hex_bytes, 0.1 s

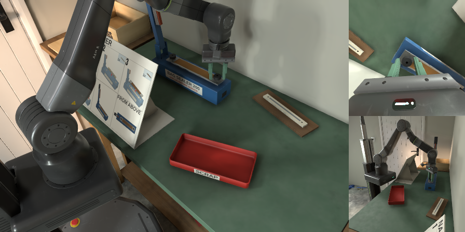R 111 634 829, 0 100 0, -100 0 9, 37. Base. Camera 736, -5 71 70, 100 7 0

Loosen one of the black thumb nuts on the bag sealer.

8068077FB7FF8025C3CF9800800800
